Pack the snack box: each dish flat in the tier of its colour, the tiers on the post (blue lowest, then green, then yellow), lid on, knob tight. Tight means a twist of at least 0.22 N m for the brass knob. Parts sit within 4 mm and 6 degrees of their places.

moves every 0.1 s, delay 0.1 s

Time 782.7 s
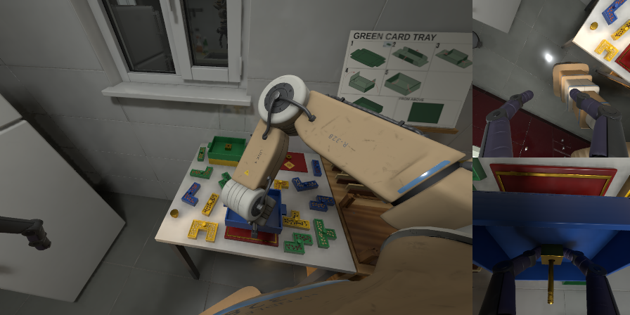C543 R517644332508585552401499516027t500479645i500523646e525541323 L404578273500600500590500543059t500538646i500462646e378502227 E474543

R502538499e514544502
R501529499e516535502
R501518499e514523502
R501511498e509514501
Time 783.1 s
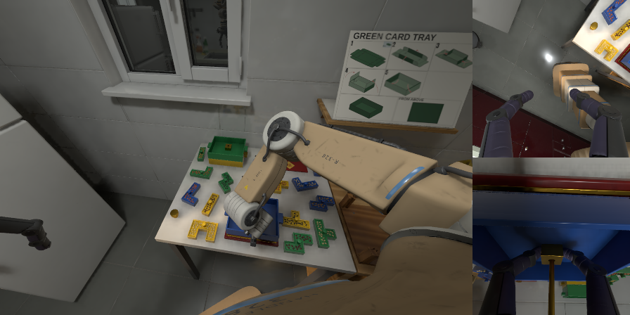C543 R517657332508585552401499516027t500479645i500523646e529555324 L404578273500600500590500543059t500538646i500462646e378502227 E474543

R501508498
hold
hold
hold
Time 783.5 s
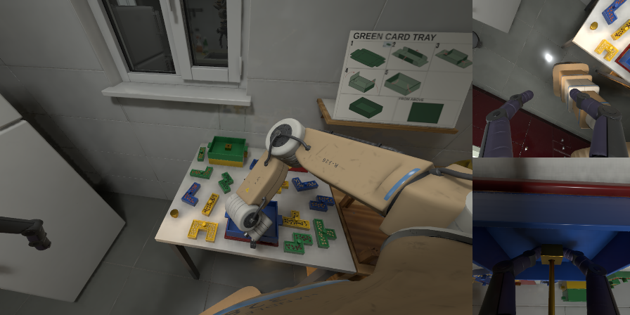C543 R517659332507585552401499515028t500479645i500523646e531559324 L404577273500600500590500543059t500538646i500462646e378502227 E474543

R501499499t500523490i500463481
Rt500508498i500486496
Rt500499500i500501500
Rt500497500i500503500
Rt500495500i500504500
Rt500493500i500506500
Rt500494500
